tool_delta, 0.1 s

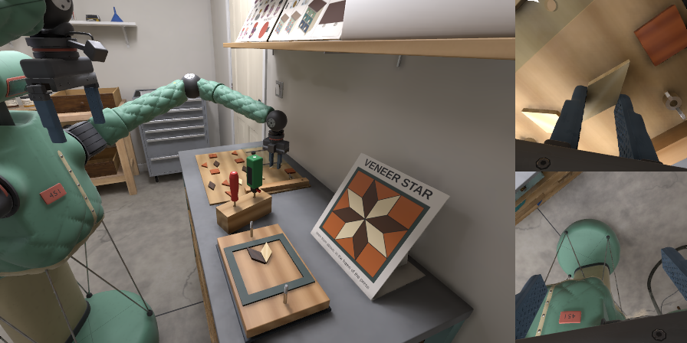R -345 142 472, 0 100 0, -2 0 -100, 110. L 82 495 1035, 0 100 0, 84 0 -54, 28. Camera 553, 0 45 89, 100 0 0

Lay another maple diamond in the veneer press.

R500501500500500500500 L469536479500500500473
